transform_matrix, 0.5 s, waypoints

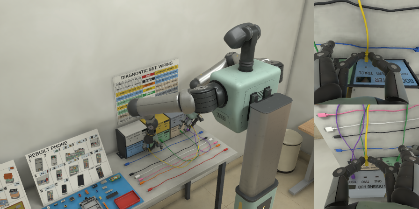R 478 -53 165, 18 -1 -98, -1 100 -1, 3, tips 0 -12 144, 23 78 145, 0 9 146, -23 78 145. L 552 233 53, 20 -1 -98, 6 100 0, 3, tips 0 12 144, 23 -78 145, 0 -9 146, -23 -77 145. Base. Camera -779 1056 1299, 72 -48 -50, -57 -82 -3
right matrix: -0.984 -0.006 0.176 0.478 -0.007 1.000 -0.006 -0.053 -0.176 -0.007 -0.984 0.165; gripper: 0.003; thumb: 0.000 -0.012 0.144; index: 0.023 0.078 0.145; middle: 0.000 0.009 0.146; ring: -0.023 0.078 0.145
left matrix: -0.978 0.063 0.198 0.552 0.061 0.998 -0.013 0.233 -0.199 -0.001 -0.980 0.053; gripper: 0.003; thumb: 0.000 0.012 0.144; index: 0.023 -0.078 0.145; middle: 0.000 -0.009 0.146; ring: -0.023 -0.077 0.145
base: 0.000 0.000 0.000

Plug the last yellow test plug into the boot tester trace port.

right matrix: -0.984 -0.004 0.176 0.478 -0.005 1.000 -0.006 -0.054 -0.176 -0.006 -0.984 0.165; gripper: 0.000; thumb: 0.000 0.010 0.132; index: 0.023 0.079 0.145; middle: 0.000 -0.023 0.124; ring: -0.023 0.077 0.146
left matrix: -0.978 0.062 0.201 0.557 0.061 0.998 -0.013 0.233 -0.201 -0.001 -0.980 0.048; gripper: 0.000; thumb: 0.000 -0.010 0.131; index: 0.023 -0.079 0.144; middle: 0.000 0.025 0.124; ring: -0.023 -0.078 0.145
